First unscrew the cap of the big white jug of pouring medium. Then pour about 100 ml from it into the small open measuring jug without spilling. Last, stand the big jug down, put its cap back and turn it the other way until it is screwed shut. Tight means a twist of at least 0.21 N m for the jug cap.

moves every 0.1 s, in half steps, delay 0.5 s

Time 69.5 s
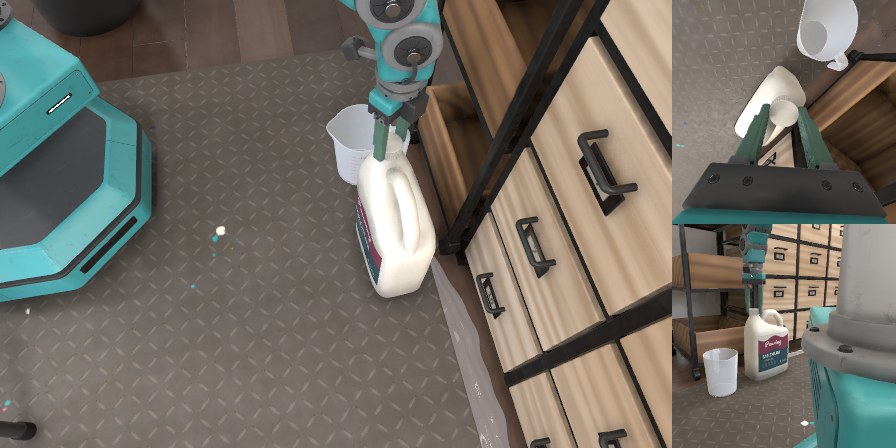C563 R519660364500600500562500579040e465562360

R500506496502390498500e497514486
R498506496502390500500e500504494
R498506496500390500500e499510492
R498506496500390500500e500508494
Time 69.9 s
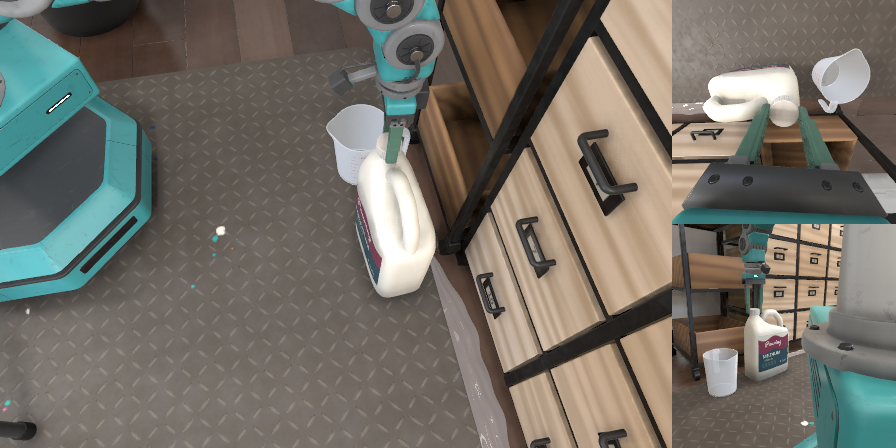C563 R519660364500600500484500599040e463567356

R500506496500390500500e502504498
R500508496500388500500e504502500
R500506496500388500500e502500500
R500508496500390498500e500496502
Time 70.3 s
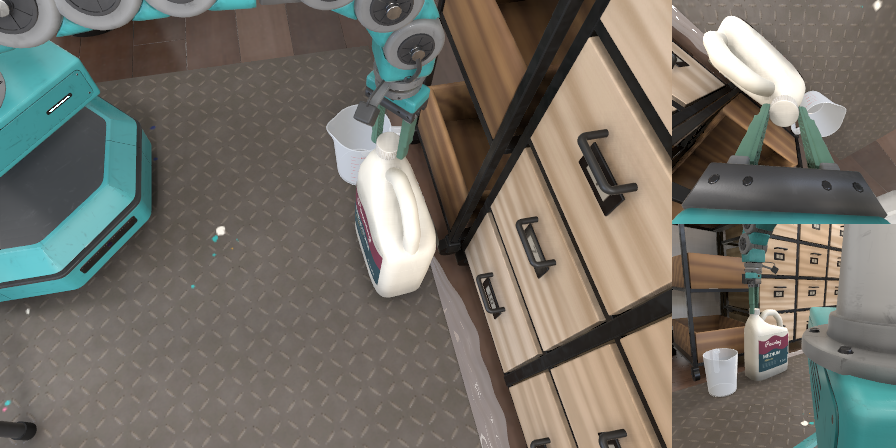C563 R519659364500600500417500555040e462570353

R500508496500406498500e500500500
R500508496500432500500e500506498
R500508496500460498500e500500500
R500508496500482498500
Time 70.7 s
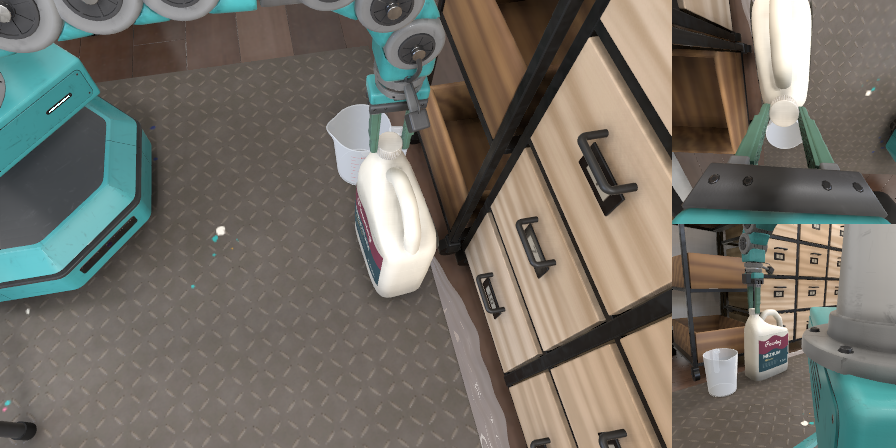C563 R519659364500600500403500476040e462571352

hold
hold
R500496496
R498480496
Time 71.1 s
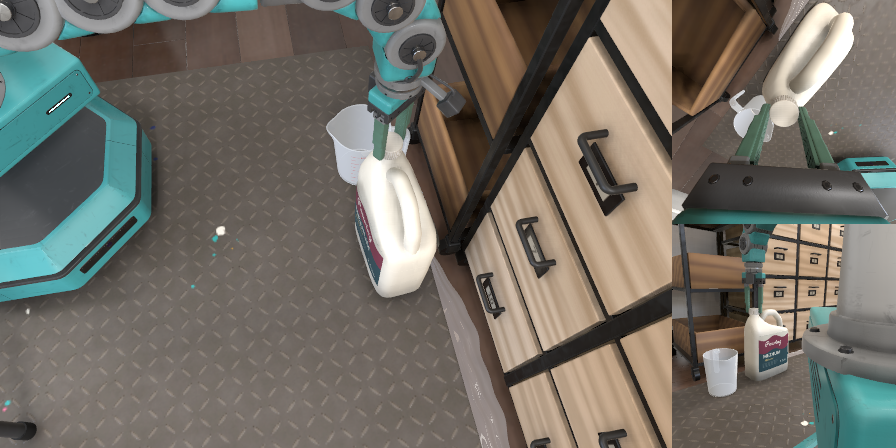C563 R519659364500600500434500425040e462571353

R498460496500504500500
R494450494500510500500
R475456488500518500500
R453468479500524500500e459446511
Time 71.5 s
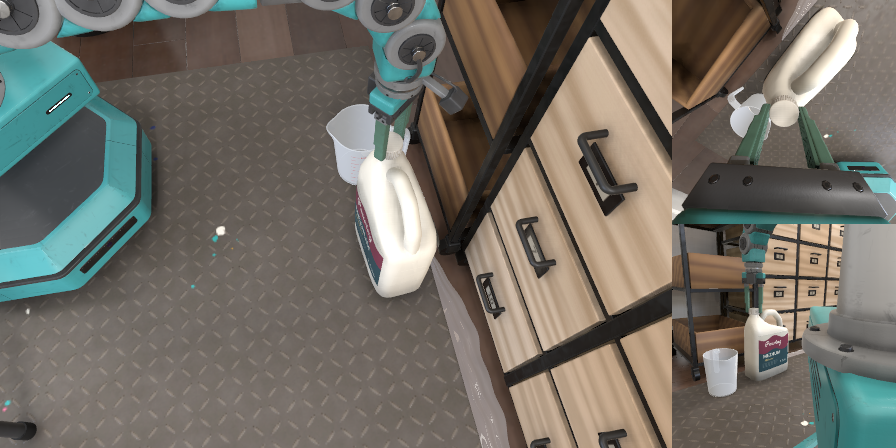C563 R519659364500600500437500422040e462570353

R442482474500526500500
R442496474498524502500
R444506475498522502500
R442510476500522502500
